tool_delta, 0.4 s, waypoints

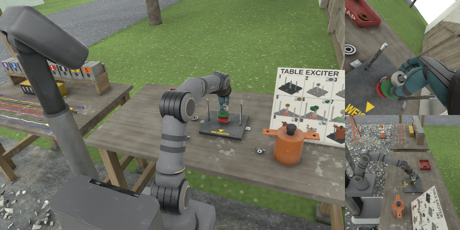R 163 606 956, -1 100 0, 42 1 91, 47, tips 13 8 105, 20 68 105, 5 68 105. Base. Camera 1532, -7 54 84, 99 13 0

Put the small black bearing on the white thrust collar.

R505500458500500500505t500499500i500504500m501503500 B500500500
